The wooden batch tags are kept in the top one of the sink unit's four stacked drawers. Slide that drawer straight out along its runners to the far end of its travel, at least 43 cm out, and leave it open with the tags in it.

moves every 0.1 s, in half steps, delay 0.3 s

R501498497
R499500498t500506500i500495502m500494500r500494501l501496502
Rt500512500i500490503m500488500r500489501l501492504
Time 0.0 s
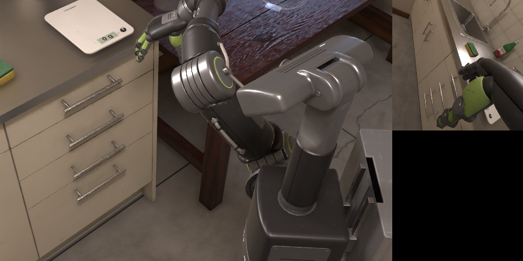C547 R493723512500600500400500502084t516498613i525600610m507602614r489602610l471598591e513674439

Rt500511500i500490503m500488500r500488501
Rt500510500i500490502m500488500r500488500l500493503
Rt500510500i500489502m500488500r500488500l500492503
Rt500510500i500490501m500488500r500489500l500492503
Rt500509500i500491501m500495500r500495500l501492502
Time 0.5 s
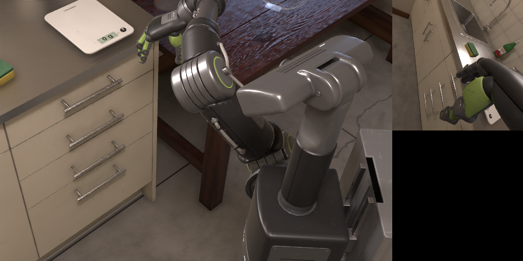C547 R493723512500600500400500502065t516509614i525590612m506590614r489590611l472590595e513674439

Rt500508500i500498500m500495500r500496500l501497501
Rt500503500i500498500l500497501
Rt500500499i500501500m500499500l500497501
R501498496t501512497i499494500m500497499
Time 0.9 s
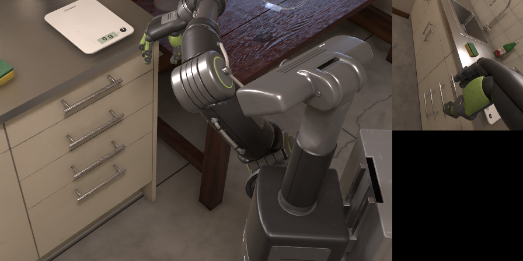C547 R493723512500600500400500502042t516520614i525579614m506579614r489578611l472580598e513674439

Rt500502500i500501500m500499500
Rt500502500i500501500m500499500
Rt501515496i500493500m500496499
Rt500498500i500498500m500501500
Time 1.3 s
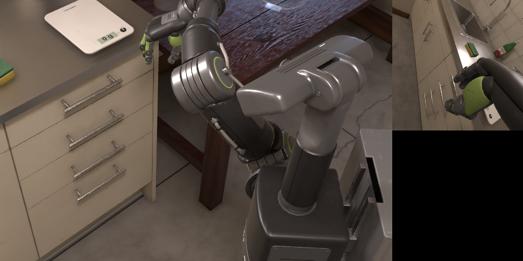C547 R493723511500600500400500502032t517527612i525576614m506575614r489576611l472578599e513674439

R496506499499498503500t500494501
R487520500494494508500
R478540503491490516500
R470560504486488526500e498508549
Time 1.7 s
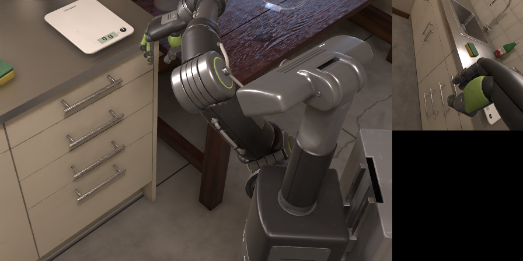C547 R492723511500600500400500502026t517531612i525573614m506574614r489576611l472577599e513674439

R460576501483488538500e496512563
R453584497482490546500e501516576
R450586496482496553500e508522584
R450586496482506559500e513530591
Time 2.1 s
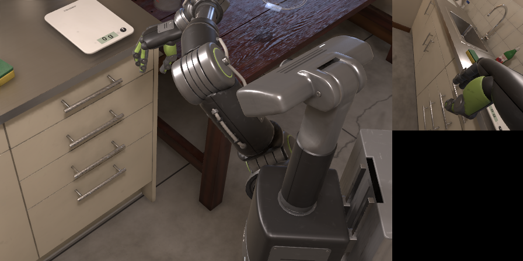C547 R488731512490599493401489497034t517524613i525574614m506576614r489576611l472577599e513675445

R453582497486516562500e517536591
R458572500489528561500
R465566504490538556500
R475556509491544548500
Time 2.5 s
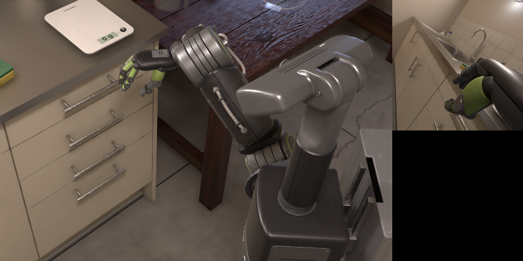C547 R475750512451585480414450499034t517524613i525574614m506576614r489576611l472577599e514679462

R483550512492546539500
R492544513493546528500
R498536511494540519500
R501526508496532512500e523528530
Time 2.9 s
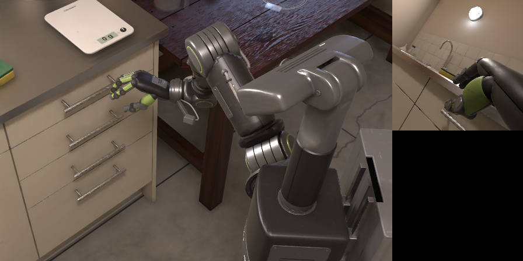C547 R468762514419559493441422523034t517524613i525574614m506576614r489576611l472577599e520688478

R501516504496522508500e520518521
R503508501
hold
hold
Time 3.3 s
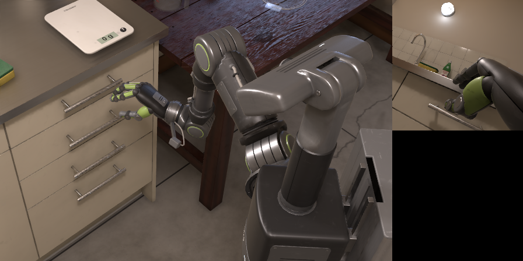C547 R467769517413548513460417539034t517524613i525574614m506576614r489576611l472577599e524696487

R499498498
hold
R499500504t500501500i500499500r500497500l500497500
R499506515t501512498i500493500m500497500
R495518535503502501500t500502500i500499500m500498500l500499500
R488530562506504504500t500508498i500496499m500497499l500499500
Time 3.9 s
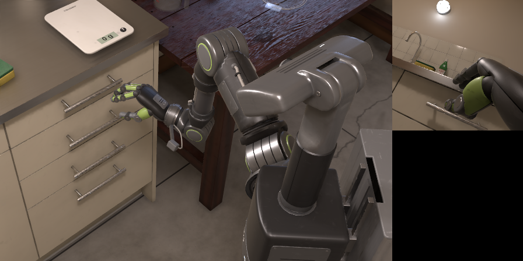C547 R467770517413547515462417540034t517524613i525574614m506576614r489576611l472577599e526697488

R480540577508504506500t502521492i499489498m500493498r500499500
R473542581510504505500t500501500i500499500m500499500l500500501
R470540572510504505500t501507498i500497500m500498500
R467532558510504505500t499487504i501508501m500502501
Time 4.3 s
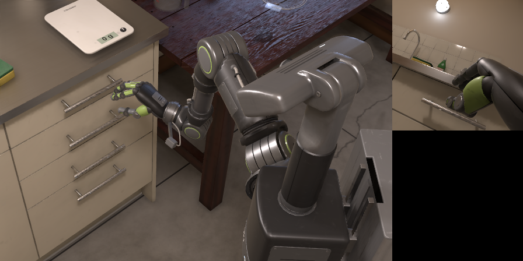C547 R466773524413546516463416539025t517530612i525570614m506574614r489573611l472575599e527703491

R464528549508504506500
R461524541508504504500t499490503l500501500
R458526532508504504500
R462520518508504504500
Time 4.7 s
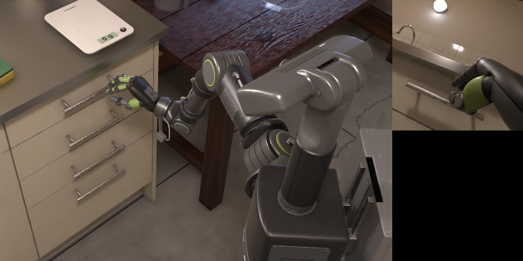C547 R459782539411541521468412534014t517538610i525566613m506571614r489573611l472573599e530720497

R472514505
R484506501
R493502498501502502500
hold
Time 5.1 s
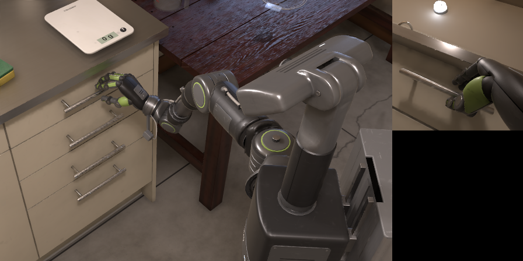C547 R451787547410537525471409530027t516528613i525570614m506572614r489573611l472574599e525733493

hold
Rt500501500i500499500r500499500l500499500
Rt500506500i500495499m500496500r500495500l500495500
Rr500495500l500496500
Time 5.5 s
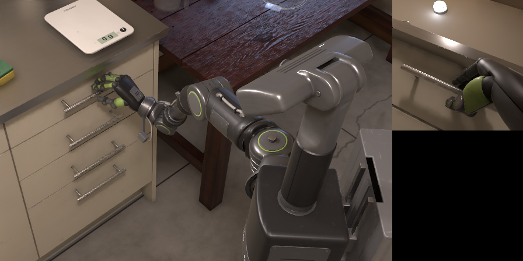C547 R449788547410536526472408529027t516528613i525570614m506572614r489573611l472574599e523736492

Rt500505500m500496500r500494500l500499500
Rt500505500i500501500m500496500r500494500
Rt500505500i500502501m500496500r500494500
Rt500505500i500507501m500496500r500494500l500504500
